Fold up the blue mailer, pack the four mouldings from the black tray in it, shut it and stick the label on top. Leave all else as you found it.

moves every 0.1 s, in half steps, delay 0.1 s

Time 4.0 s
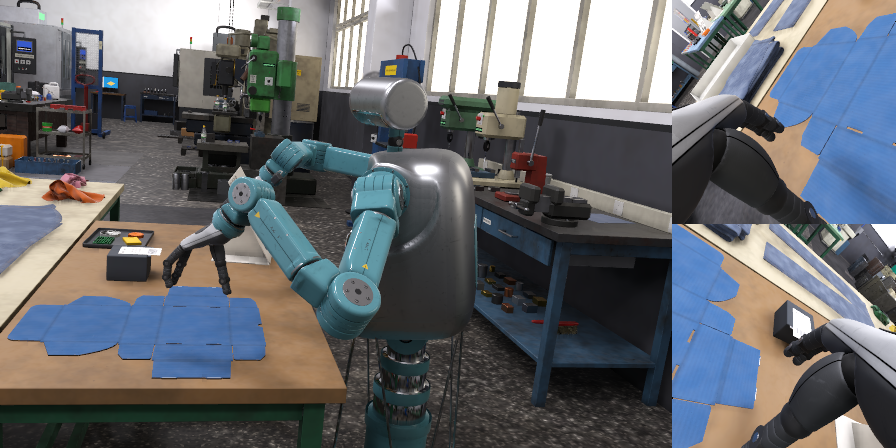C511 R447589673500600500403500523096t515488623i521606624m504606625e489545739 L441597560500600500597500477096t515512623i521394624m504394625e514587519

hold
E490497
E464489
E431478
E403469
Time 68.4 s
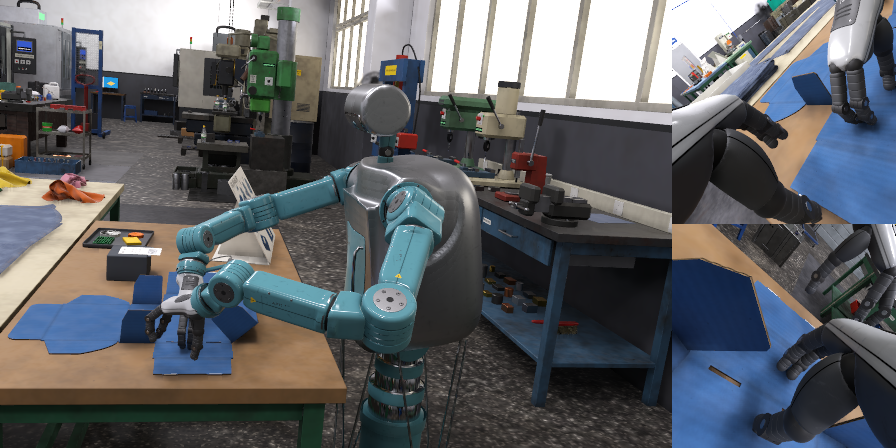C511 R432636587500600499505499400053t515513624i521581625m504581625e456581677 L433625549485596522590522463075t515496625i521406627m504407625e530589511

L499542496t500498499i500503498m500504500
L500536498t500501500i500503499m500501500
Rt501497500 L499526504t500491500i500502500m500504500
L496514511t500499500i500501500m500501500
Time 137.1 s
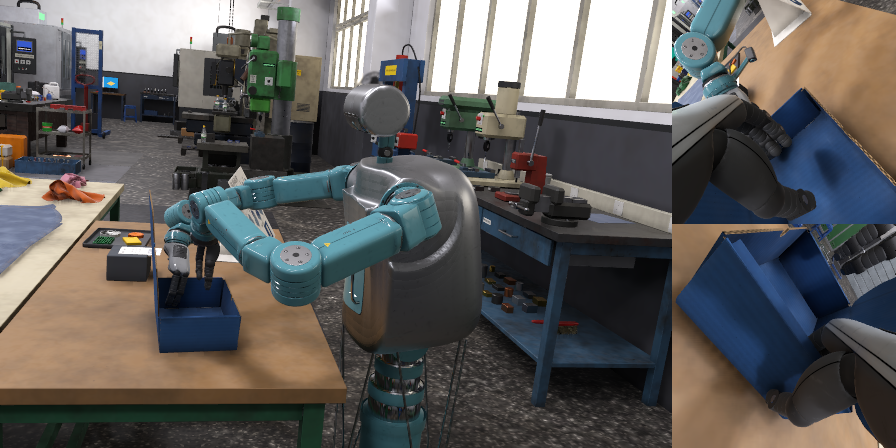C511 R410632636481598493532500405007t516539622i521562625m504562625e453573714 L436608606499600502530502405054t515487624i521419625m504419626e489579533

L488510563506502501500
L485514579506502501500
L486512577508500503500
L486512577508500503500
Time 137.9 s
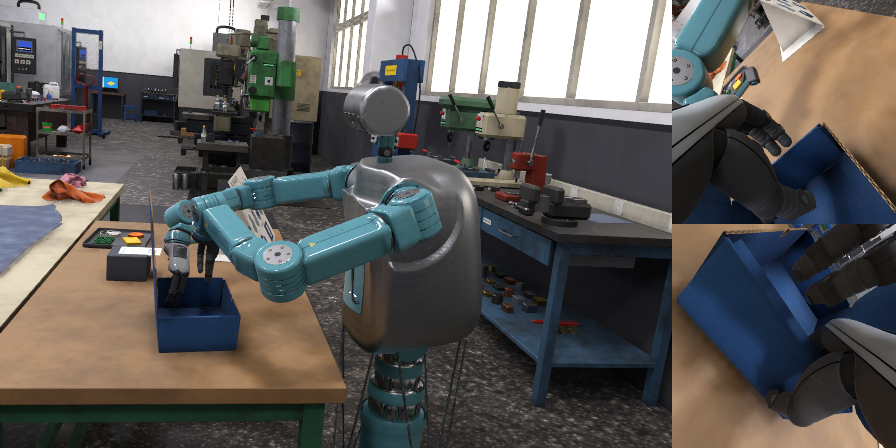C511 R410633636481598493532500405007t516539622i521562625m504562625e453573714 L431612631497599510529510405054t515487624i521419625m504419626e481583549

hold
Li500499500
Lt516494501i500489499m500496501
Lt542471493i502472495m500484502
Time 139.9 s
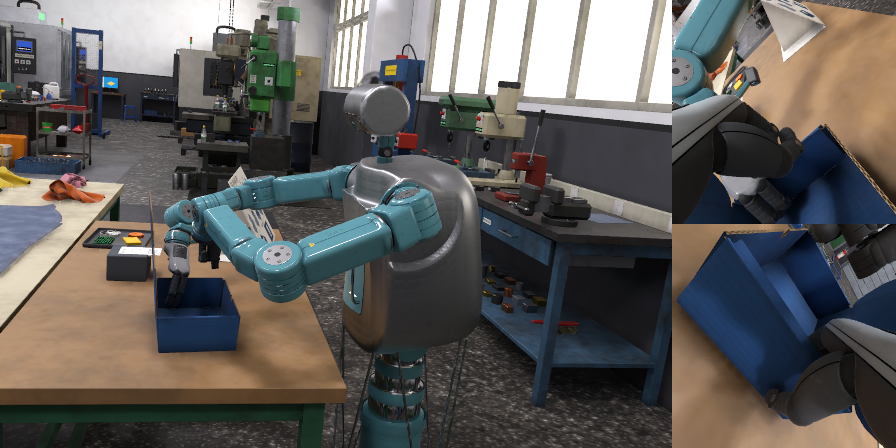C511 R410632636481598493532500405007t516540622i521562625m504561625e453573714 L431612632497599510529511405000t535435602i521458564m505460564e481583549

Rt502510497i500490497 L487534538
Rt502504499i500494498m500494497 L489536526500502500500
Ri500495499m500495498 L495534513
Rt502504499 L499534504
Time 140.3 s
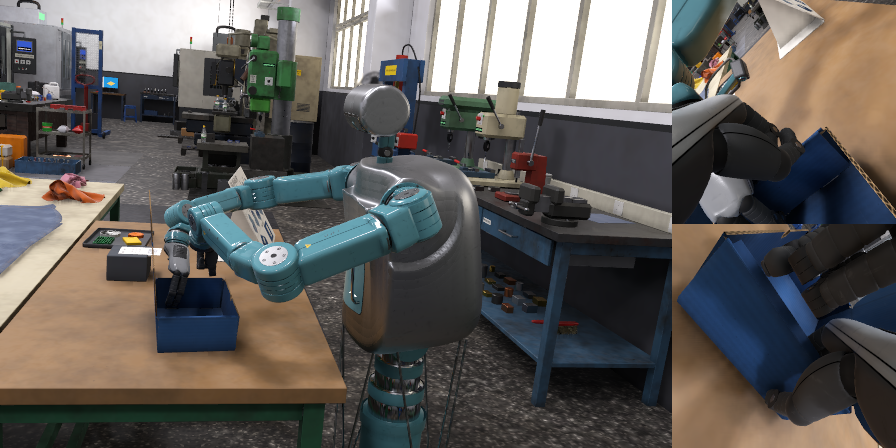C511 R410632636481598493532500405008t516539623i521562625m504561625e453573714 L429620639497599510528510405000t535435601i520458564m505460564e480586556

Rt501505499i500496499m500496498 L500532498
Ri500495499 L501532494
R500504500 L503534492t500501503
R500508500t501507498 L506534491t500503505
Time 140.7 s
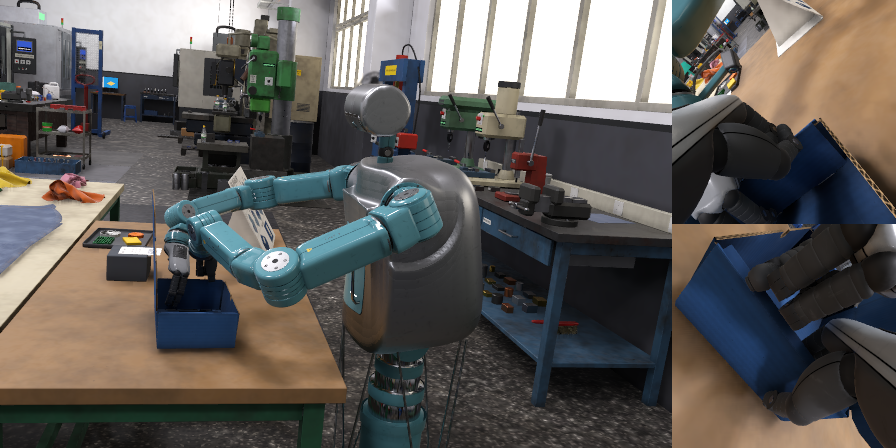C511 R410633636481598493532500405008t517537623i521560625m504559624e453573714 L428623638497599512528512405000t534432596i521458563m505460564e481588557

R500510500m500497500 L506532491t500504507
R500510500 L508530491t500505508
R500512500t501506498 L507528493t500506509
R500514500t501508498i500496499m500497499 L507526493t500507510e503500492
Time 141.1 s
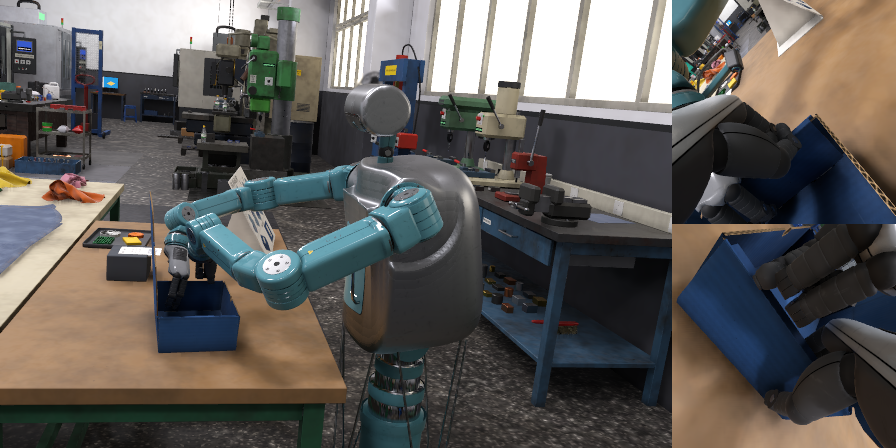C511 R410634636481598493532499405005t516538623i521559625m504559625e454574714 L429624637497599513529513405000t534431596i521458563m505460564e482589556

Rt501509497 Lt500508510
Rt502511496i500495498
R500510502 Lt500509511
Ri499496499m500497499 Lt500511512i500500499
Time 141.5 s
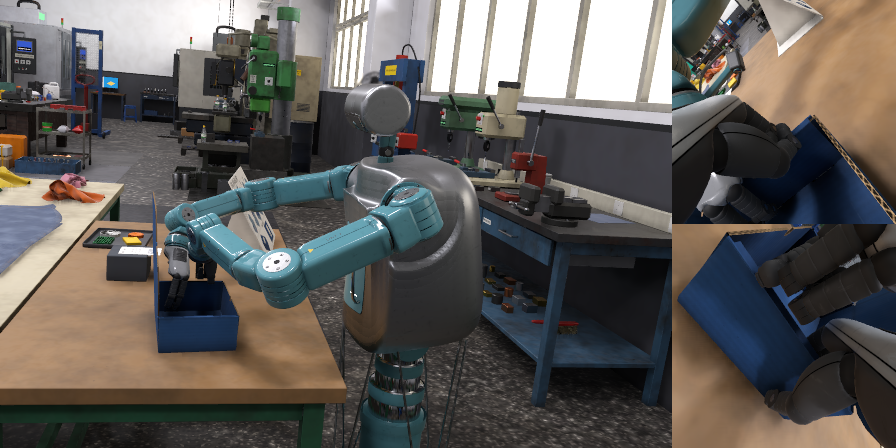C511 R410635636480598493532499405005t516539623i522559625m504558625e454574714 L429624637497599513529513405000t534430597i521457564m505460564e482588555

Lt500512512
Lt500513513
Lt500514514
Lt500515514
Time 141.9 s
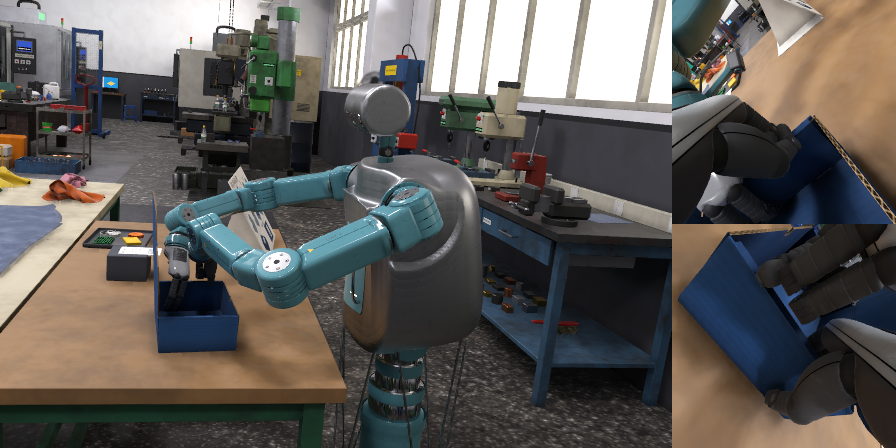C511 R410635636480598492532499405005t516539623i521559625m504559625e454574714 L429624637497599512529513405000t534431597i521457563m505460564e482588555

Lt500516515
Rt502513495i500493497m500495498 L505524495t500517515
Rt502515494i500491497 L504510501t501518516i499500500
Rt502516494m501494498 L501494506t501519516
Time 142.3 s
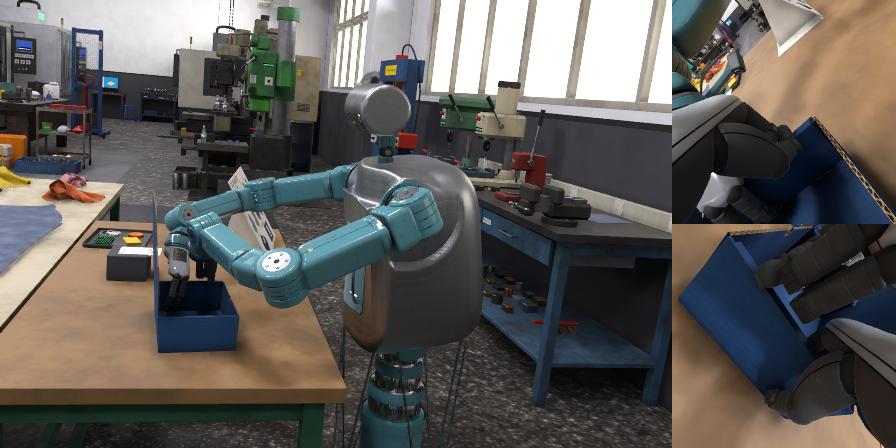C511 R410635636480598493532499405004t516539623i521559625m503559625e454574714 L429624637497599512529513405000t534432599i521457563m505460564e482588555

R500508500 L497476516
L497460514
R500506502 L505446487t501508505i501501500
L515444450t501492493
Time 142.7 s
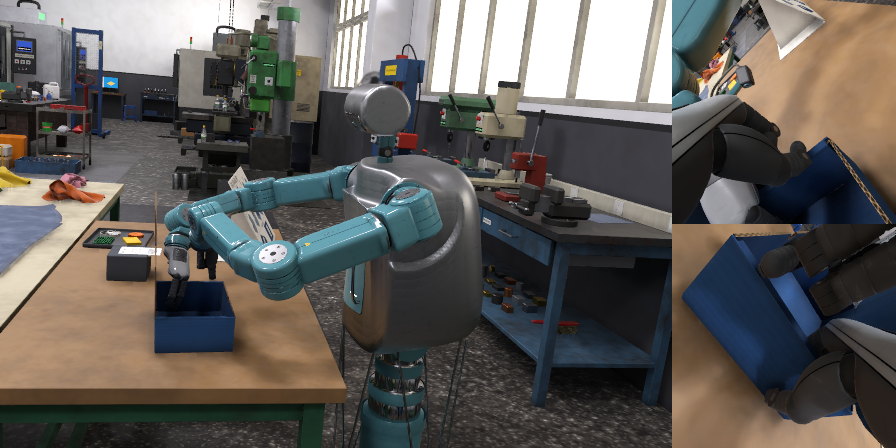C511 R410635636481598492532499405004t517540623i522559625m504558625e454574714 L429617640497599510528510405000t534449614i520457563m505460564e479585558

L525458419t500487489
L528474414t500487489
L518490444
L508498481
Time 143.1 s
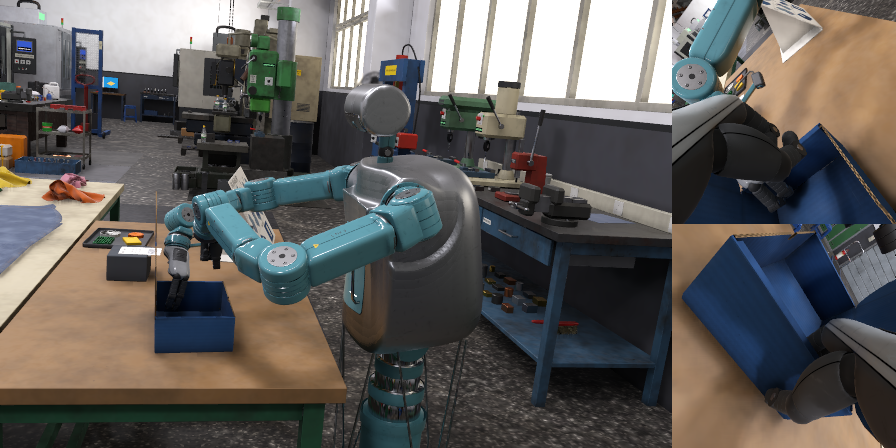C511 R410635636481598493532499405004t517540623i522559625m504559625e454574714 L434609624496599510528511405000t535437604i521458563m505460564e483583545

R500506502
hold
hold
hold
E491498
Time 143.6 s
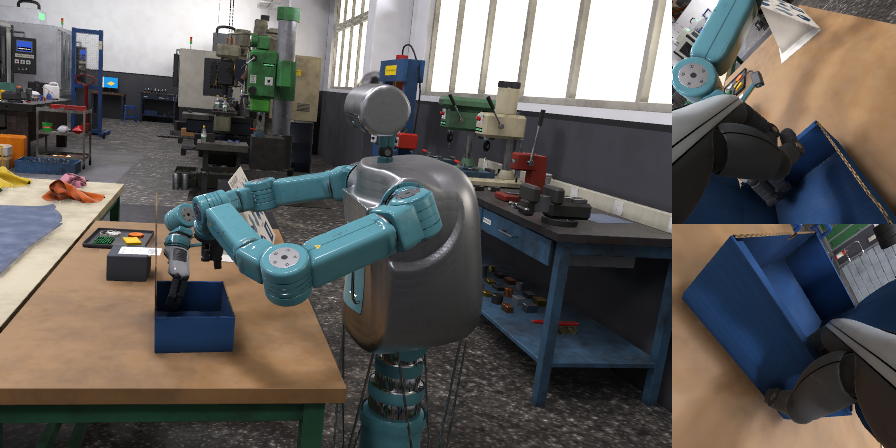C511 R410635636481598493532499405004t517540623i522559625m504559625e454574714 L434609623497599510528510405000t535435602i521458563m505460564e485583543

E469495
E438491
E406487
E379483
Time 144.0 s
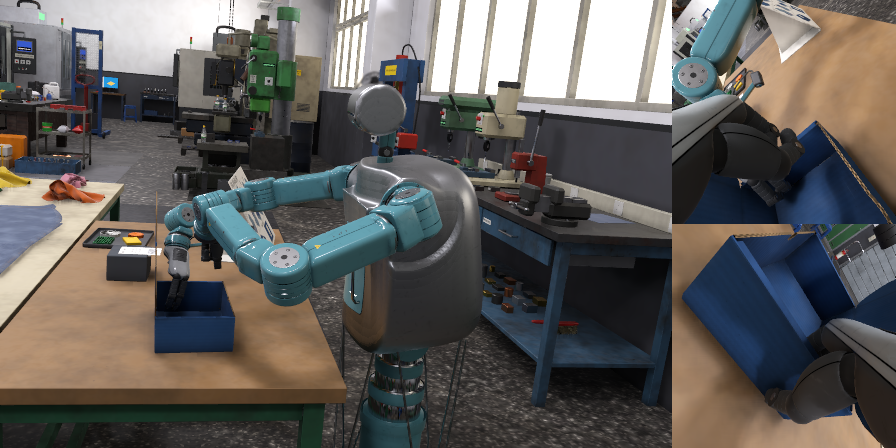C511 R410635636481598493532499405004t517540623i522559625m504559625e454574714 L434609623497599510528510405000t535435602i521458563m505460564e485583543

E361481
E356480
E362481
E381483
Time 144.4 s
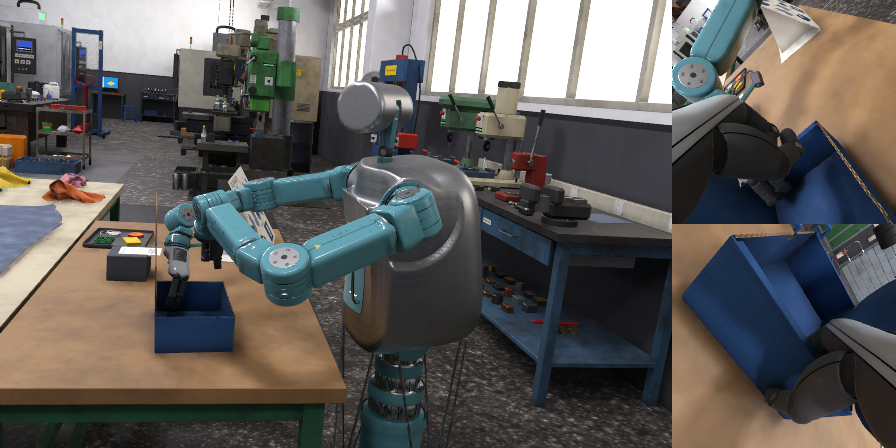C511 R410635636481598493532499405004t517540623i522559625m504559625e454574714 L434609624497599510528510405000t535435602i521458563m505460564e485583543

E409487
E445492
hold
hold
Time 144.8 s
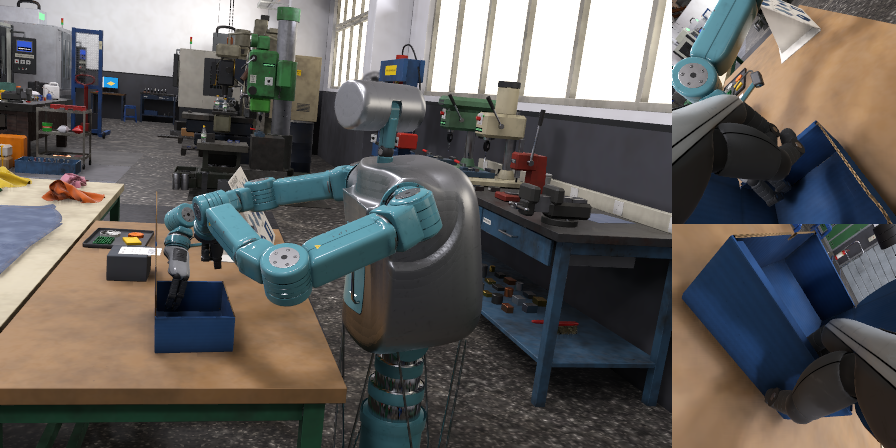C511 R410635636481598493532499405004t517540623i522559625m504559625e454574714 L434609624497599510528510405000t535435602i521458563m505460564e485583543

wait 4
Rt501513495i499492497m500495498
Rt500505498i500497499m500498499
Rt500499500i500501500m500501500
Rt500499500i500501500m500501500
Rt500498500i500502500m500502500
Rt500498500i500502500m500502500
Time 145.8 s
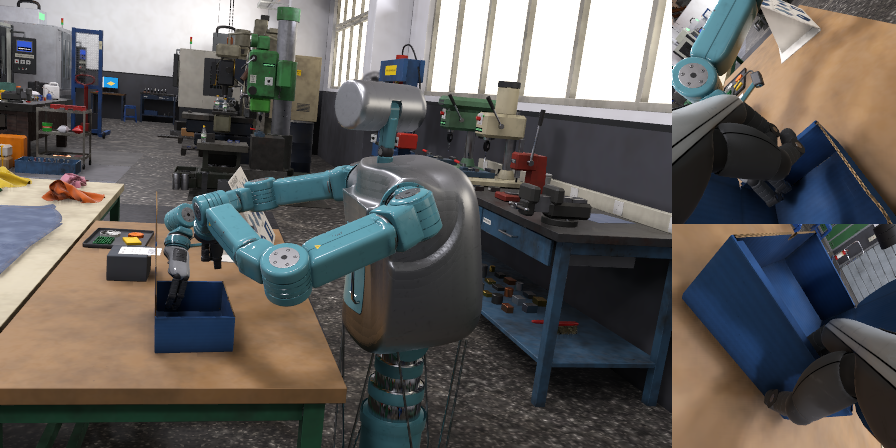C511 R410635636481598493532499405007t516538623i522561625m504560625e454574714 L434609623497599510528510405000t535435602i521458563m505460564e485583543

Rt500494500i500505500m500506500
Rt499492501i500506500
Rt499493501i499505500
Rt499495501i499501500
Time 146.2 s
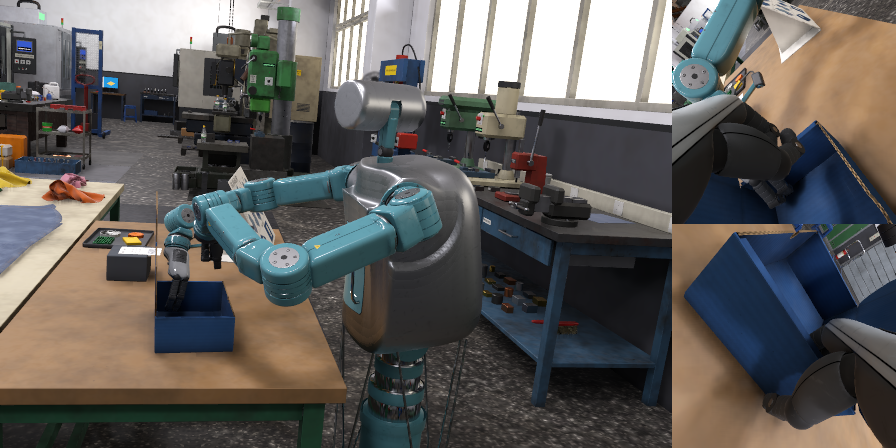C511 R410635636481598493532499405017t516533623i522566625m504565625e454575714 L434609624497599510528510405000t535435602i521458563m505460564e484583543

R500496500 L502498497500498500500
R502460497500504500500 L517492468498492499500
R505418496500506500500t500499500 L537484433498484499500
R508396496500508500500e495442521 L547478414498480499500e554486418
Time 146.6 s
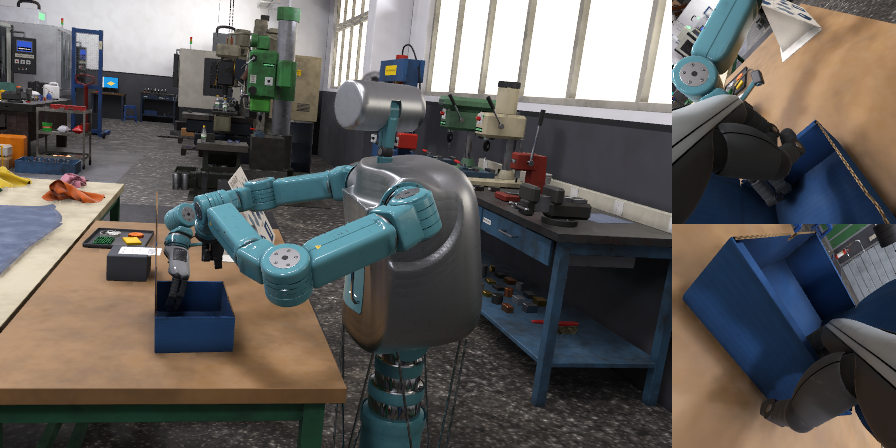C511 R410632636481598493531499405023t515528624i521567625m504566625e454573715 L435609621497600509531510405000t535435602i521458563m505460564e486582540

R509396497500508500500t500497500i500502500m500502500 L550478413497480498500
R506412512500512500500t500492500i500507500m500508500 L549476415496482495500
R506432531499520497500t500487500i500513500m500513500 L549478412498482496500
R507456553497528493500t500483500i500516500m500516500 L549478412497480498500
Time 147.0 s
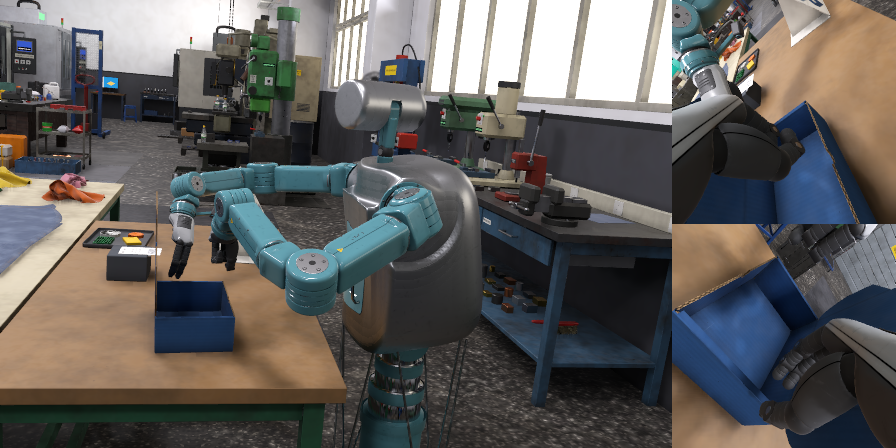C511 R412611636480598495524500403029t515525624i521569625m504569625e453562720 L446604603497600507544508411000t535435602i521458563m505460564e498579524

R506476572498532492500t500483500i500516500m500516500 L550478413495480497500
R505486584498536492500e538484575 L549478415496480495500
R505486584498536492500e544482574 L547478414498480496500
R506488582498536492500e546486568 L547478414497480498500
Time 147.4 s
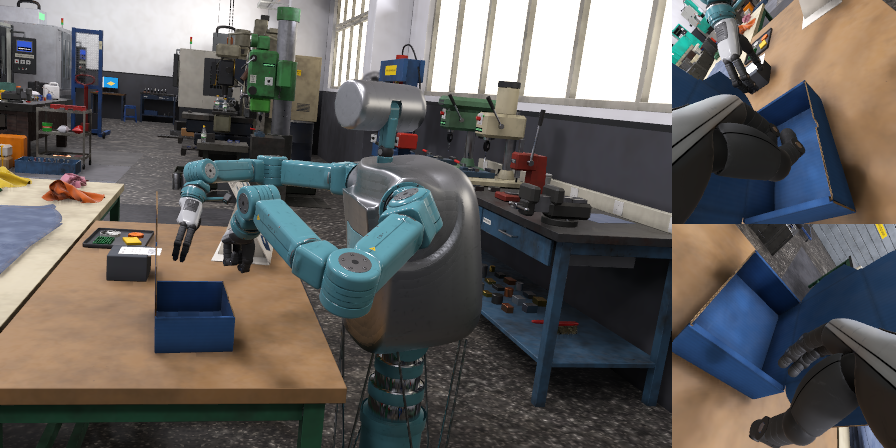C511 R413605651484599498501498400067t515506624i521588625m504588626e459558734 L456599584497600505557505418000t535435602i521458563m505460564e515574510

R506488582498536492500 L547478414497480498500
R505488584498538492500 L547476414498482496500
R505486584498538492500 L549476412496482495500
R505486584498536492500 L549478412495480497500
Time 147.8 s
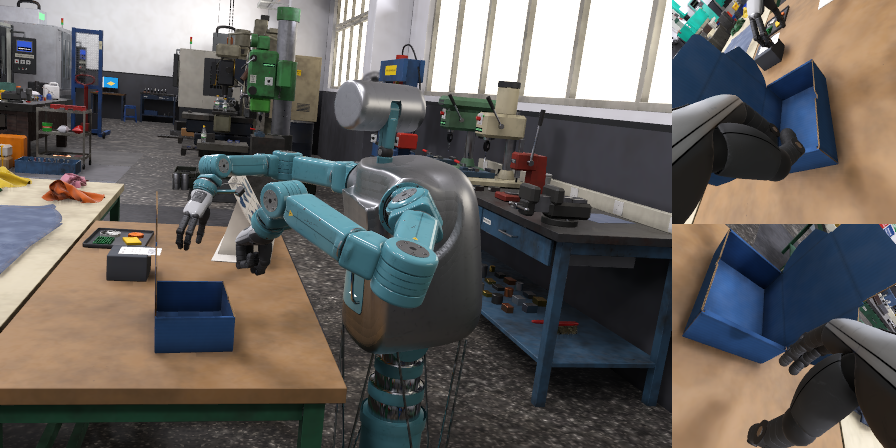C511 R414602668489599500474497404070t515504624i521589625m504589625e469556747 L466594565498600503568503427000t535435602i521458563m505460564e537564502

R505486584498536492500 L545480417497480498500
R504486583498536492500 L530486446498488499500
R505486581498536492500
R504488583498536492500
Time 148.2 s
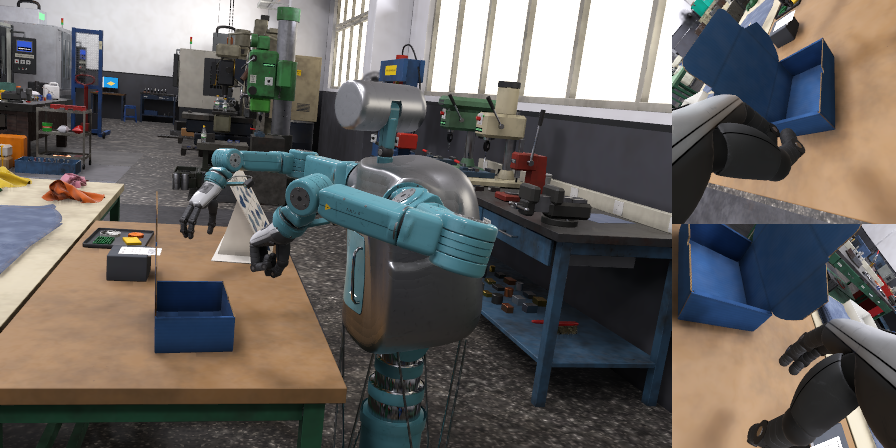C511 R416599684494600500452497413070t515504624i521589625m504589625e481555757 L475590550499600500577501436000t535435602i521458563m505460564e557551502

R505488581498534492500
R504492554499524494500
hold
hold
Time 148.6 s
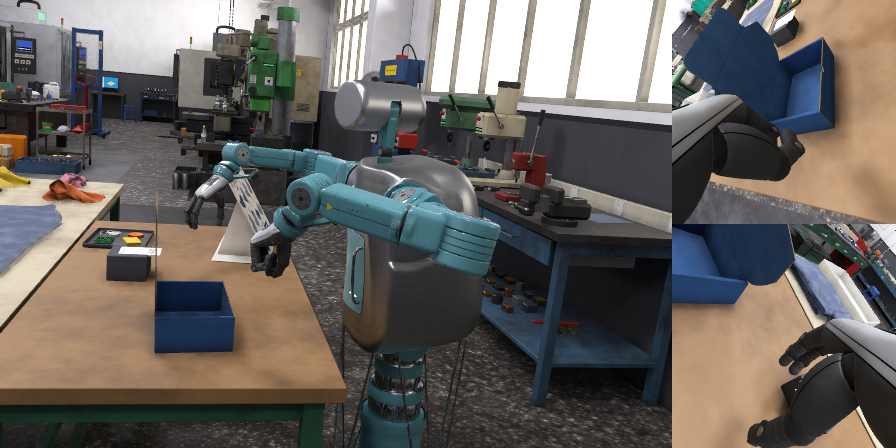C511 R417596702500600499430499429070t515504624i521589625m504589625e490554763 L476590549499600500577500436000t535435602i521458563m505460564e557551502

hold
hold
Lt499504504i499505510m500501503
R500500500 Lt497520515i500502537m500502519
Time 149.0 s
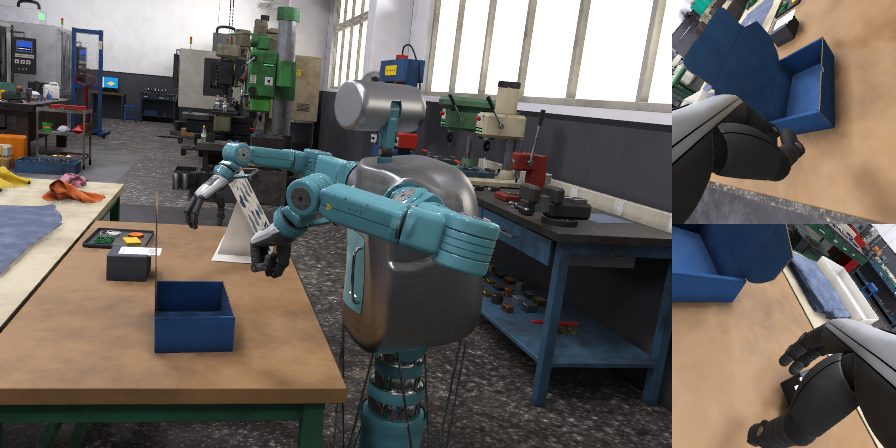C511 R417596702500600499430500429070t515504624i521589625m504589625e490554763 L475590549500600500577500436000t535435602i521458563m505460564e557551502

Lt490546524i501475559m499478551
Lt487560517i502438550m499446556
Lt483555505i501441526m499435538
Lt488535497i500461502
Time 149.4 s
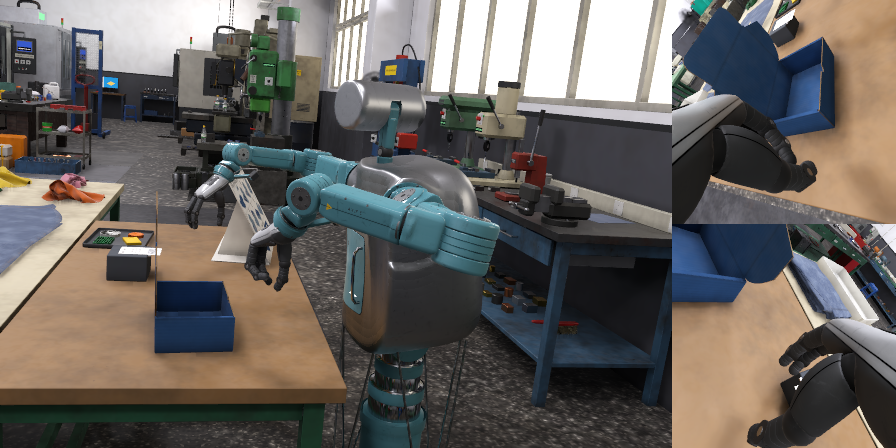C511 R417596702500600500430500429070t515504624i521589625m504589625e490554763 L475590549500600500577500436000t530466623i521450614m505454602e557551502

Li499485497m500478500
Lt497507498i500492498
hold
Lt500501500
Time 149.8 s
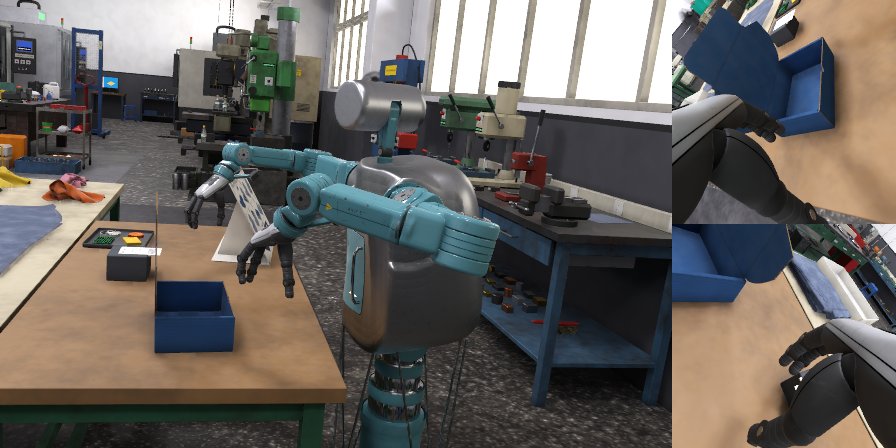C511 R417596702500600500430500429070t515504624i521589625m504589625e490554763 L475590549500600500577500436096t515512623i521395624m504394625e557551502

R500498500 L500498500
R500490500e503492499 L501490498e500492500
R500476500501500503500e503484499 L503478499e502480501
R503464499e504476498 L502464501e502468501
R503454499e502472497 L502454501e500464500
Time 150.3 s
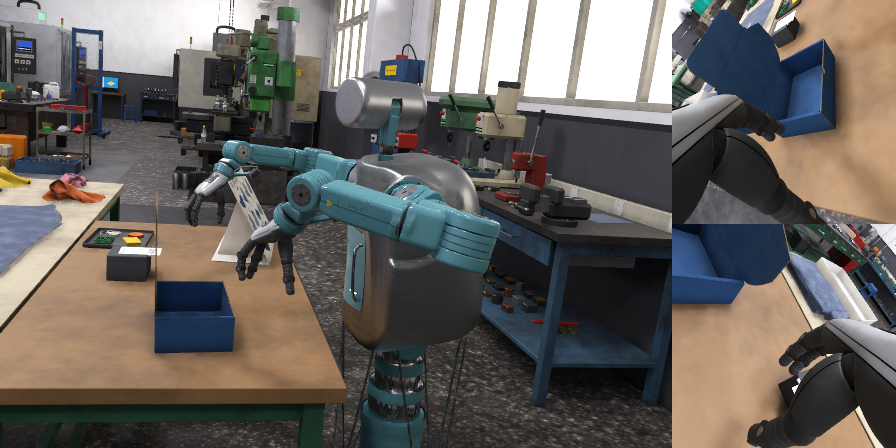C511 R417594702499600500430499429070t515504624i521589625m504589625e490553763 L476587549500600500577500436096t515512623i521396625m504394625e557549502

R500444500e501468496 L500444500e497464501
R500444500e499468494 L500444500e496468499
R500452500e501466496 L498450499e497468501
R500456500e501466496 L500454500e497468501
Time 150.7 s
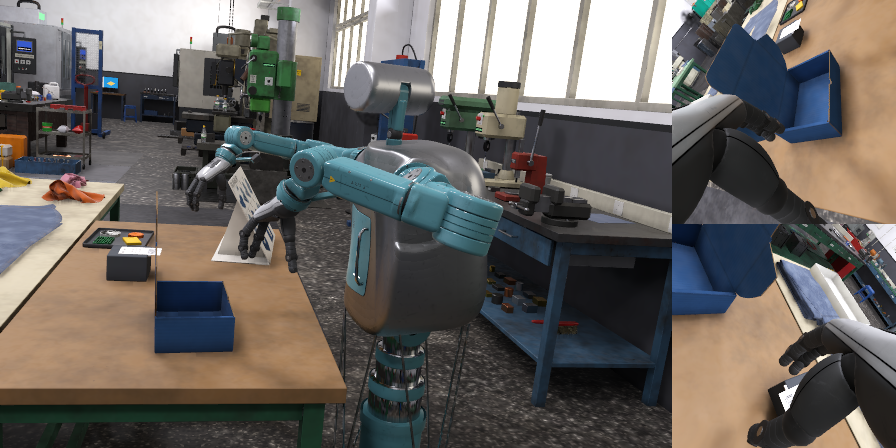C511 R417582702499600500430499429070t515504624i521589625m504589625e491546762 L476576549500600500577500436096t515512623i521396625m504394625e557542502

R500458500e501468496 L500460500e499470502
R500462500e501472496 L500462500e499474502
R499466502e499474494 L500466500e499476502
R498466499e499474494 L500466500e499476502
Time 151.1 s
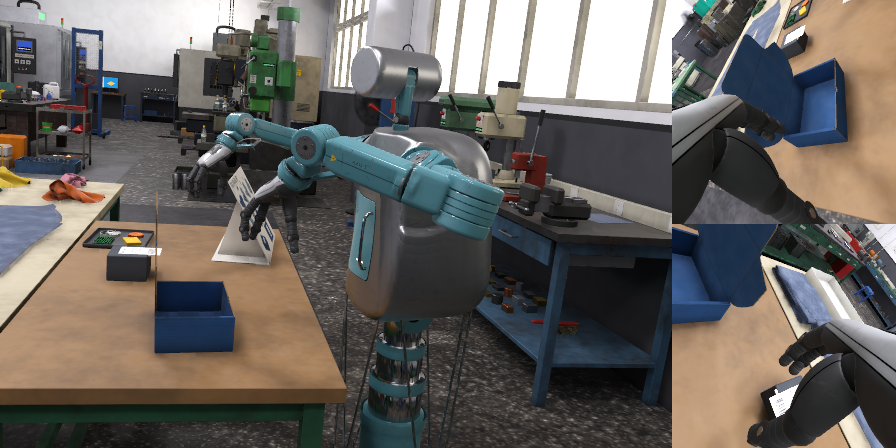C511 R417573702499600500430499429070t515504624i521589625m504589625e491539761 L476567549500600500577500436096t515512623i521396625m504394625e556535502

R500466500e499474494 L498466499e497476501
R500468500e499478494 L498468499e496476502
R500468500e499480494 L500468500e496478502
R498470499e498482492 L499470502e496480502
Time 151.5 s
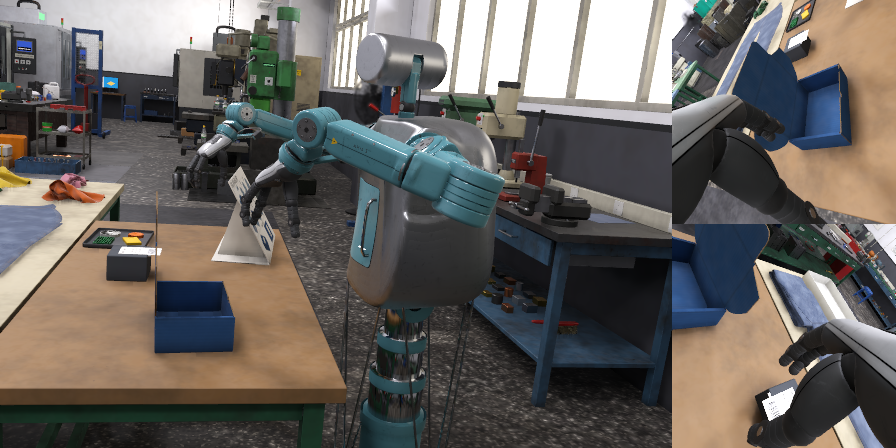C511 R417566702499600500430499429070t515504624i521589625m504589625e491534760 L476560549500600500577500436096t515512623i521396625m504394625e555530503

R500476500e500480493 L500474500e499474502
R500488500501500498500e500490493 L498486499e501482503
Re499504494
hold
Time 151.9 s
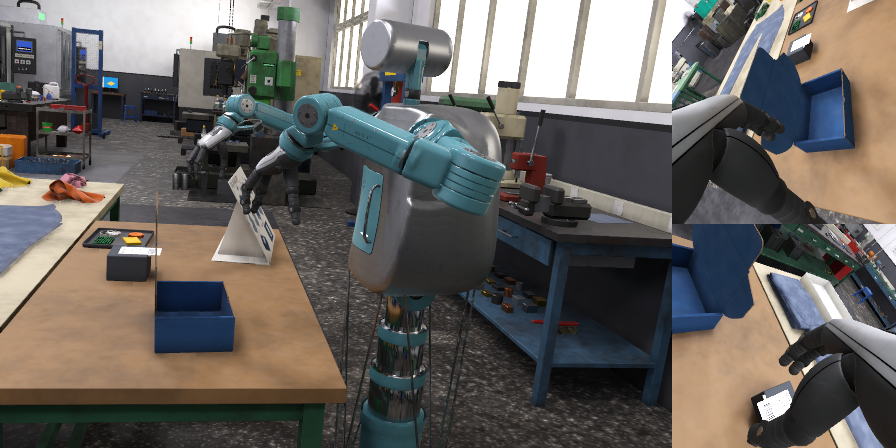C511 R417561702499600500430500429070t515504624i521589625m504589625e491531758 L476555549500600500577500436096t515512623i521396625m504394625e555526503

hold
hold
hold
B499499501
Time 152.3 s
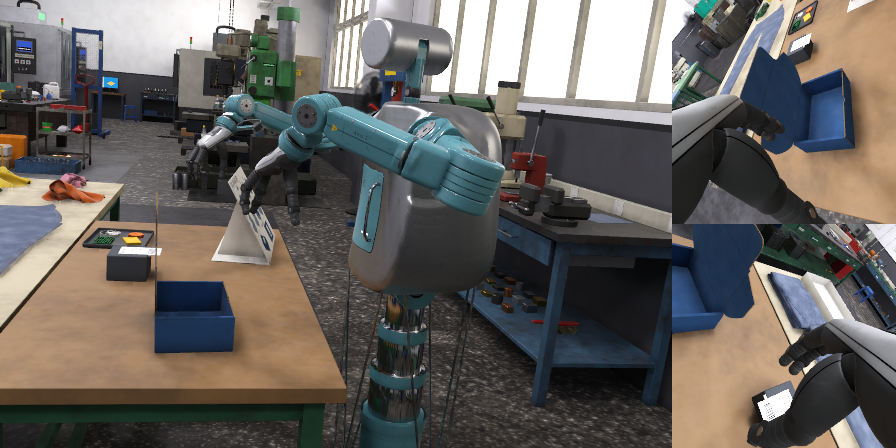C511 R417561702500600500430500429070t515504624i521589625m504589625e491532758 L475555549500600500577500436096t515512623i521396625m504394625e555526503

B497496505
B494490510
B491485515
B488480520
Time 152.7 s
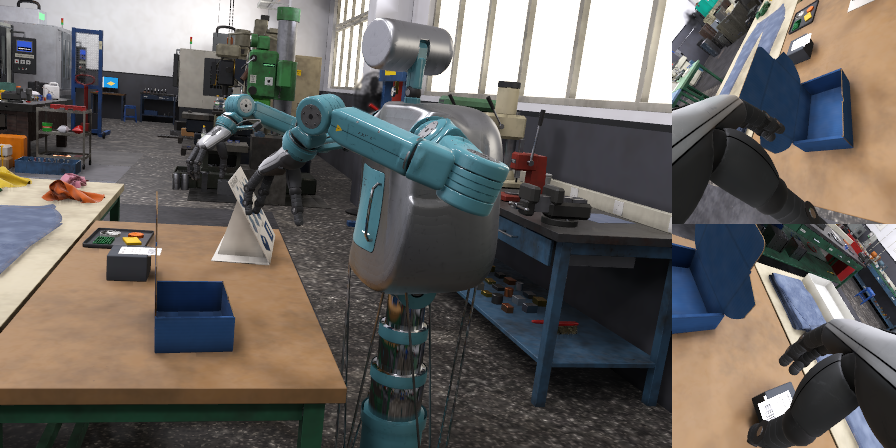C511 R417561702500600500431500428070t515504624i521589625m504589625e490532759 L478555549500600500578500437096t515512623i521396625m504394625e558526505

B485475525
B482470530
B479466534
B477462538
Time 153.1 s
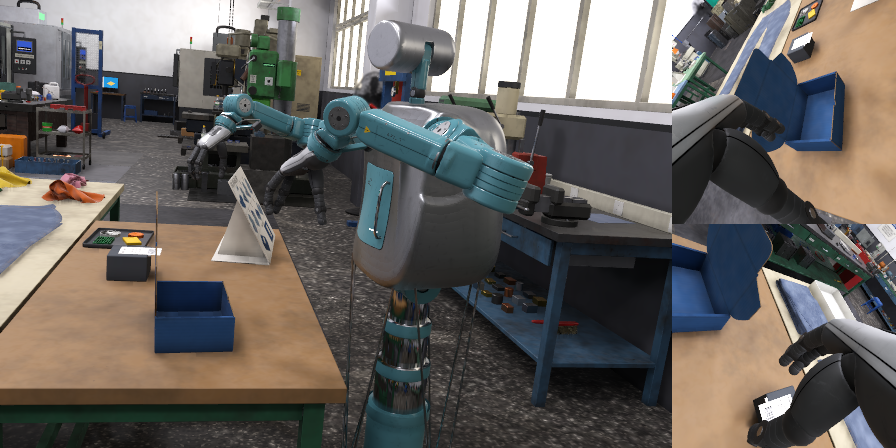C511 R417561703500600500436500423070t515504624i521589625m504589625e485532765 L489555555500600500582500443096t515512623i521396625m504394625e572526518

B475458542
R499500501 B473454546
B471451550
B469447553
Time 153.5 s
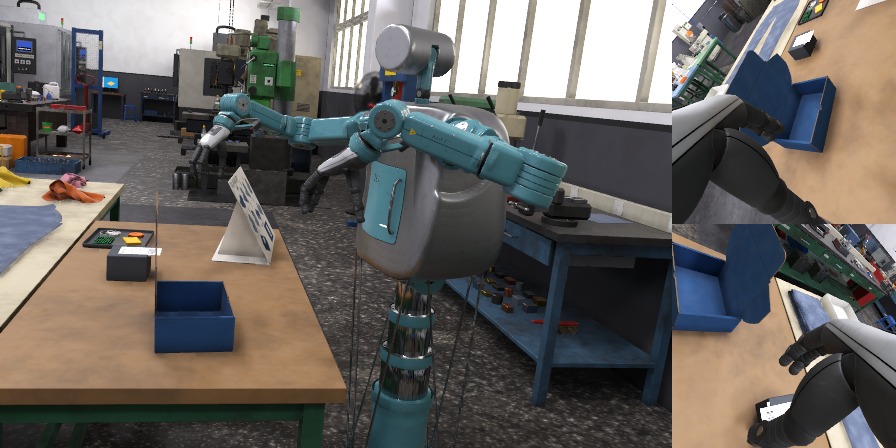C511 R417561705500600500445500416070t515504624i521589625m504589625e477532775 L504555566499600500588500453096t515512623i521396625m504394625e595526541

B468444555
B467442557
B466441560
B465439561
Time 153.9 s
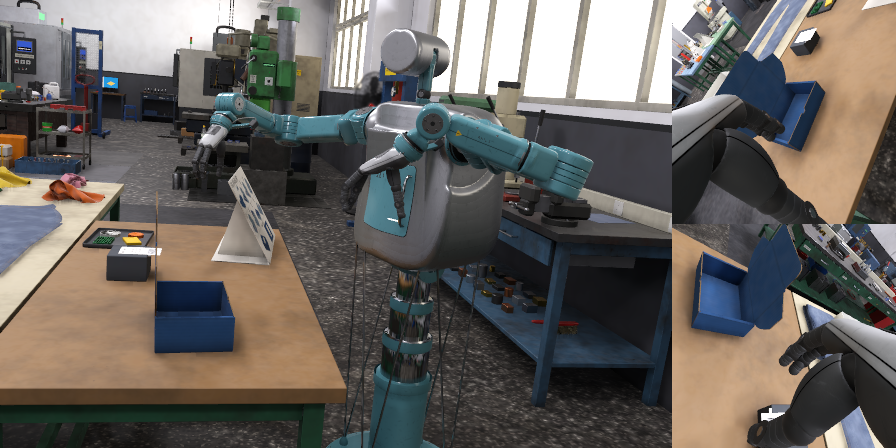C511 R417561708500600500462500408070t515504624i521589625m504589625e464532787 L528555587499600500595501470096t515512623i521396625m504394625e619526575

B464438562
B464437563
B464436563
B464436563
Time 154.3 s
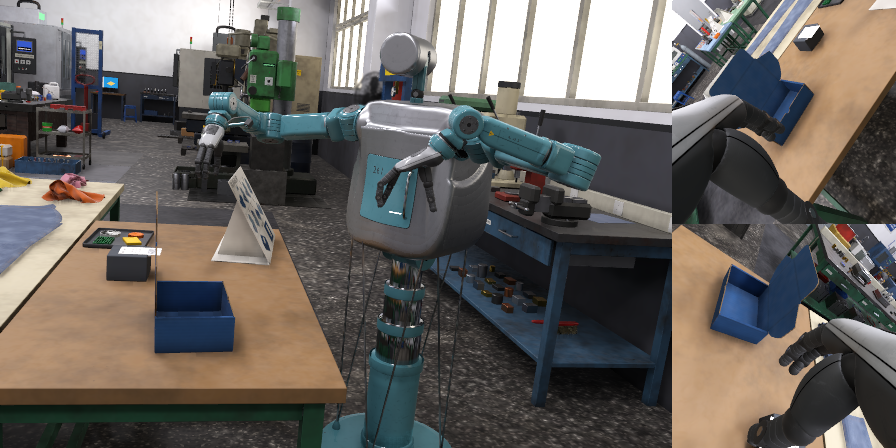C511 R416561710500600500480500402070t515504624i521589625m504589625e447532797 L548555613499600500599501488096t515512623i521396625m504394625e640526618

B464438562
B465439561
B466440560
B467442558
